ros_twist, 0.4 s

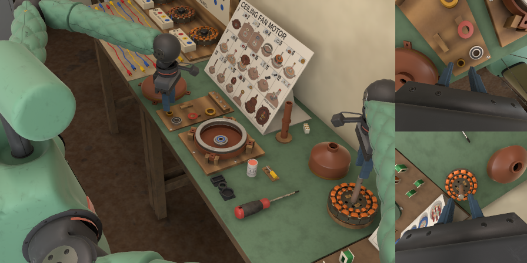R 787 -232 162, 0 0 -100, 51 86 0, 33. L 534 362 55, 0 0 -100, -72 -69 0, 37. Camera 59 -757 963, 35 68 -65, 89 -46 -1

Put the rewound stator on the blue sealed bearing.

right_twist: {linear: {x: 0.002, y: -0.008, z: -0.001}, angular: {x: 0.00, y: 0.00, z: 0.00}}
right_gripper: {position: 0.033}
left_twist: {linear: {x: 0.000, y: 0.000, z: 0.000}, angular: {x: 0.00, y: 0.00, z: 0.00}}
left_gripper: {position: 0.037}
